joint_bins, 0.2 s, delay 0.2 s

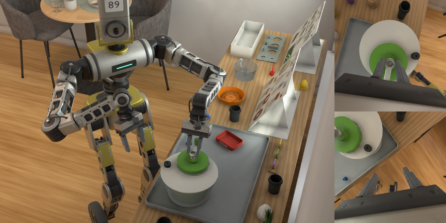R joints 73 37 -61 116 -110 103 56, 438 -118 220, 29 8 -95, 26 -97 0, 70. L joints 76 27 -67 82 -105 81 2, 567 76 195, 27 -31 -91, -75 -66 0, 29. Torso joints 420. Base. Camera 1714 -675 1461, -69 38 -61, 49 87 -1

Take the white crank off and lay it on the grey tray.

128 128 128 128 128 128 128 162 125 137 129 128 131 128 120 0 128 128 128 128
